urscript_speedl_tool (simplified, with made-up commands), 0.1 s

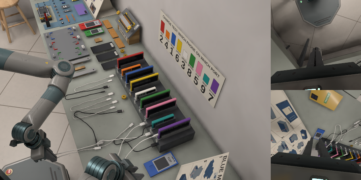R 6 912 383, 41 85 33, -62 0 78, 25. L -387 1105 536, 19 98 5, -23 0 97, 2. Base. Camera 1122, 0 75 66, 100 0 0

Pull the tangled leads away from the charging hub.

right: speedl(in_tool([0.000, 0.000, 0.000, 0.00, 0.00, 0.00]), a=5)
right: rq_move(206)
left: speedl(in_tool([0.000, 0.000, 0.000, 0.00, 0.00, 0.00]), a=5)
left: rq_move(255)
set_base([0.000, 0.000, 0.00])
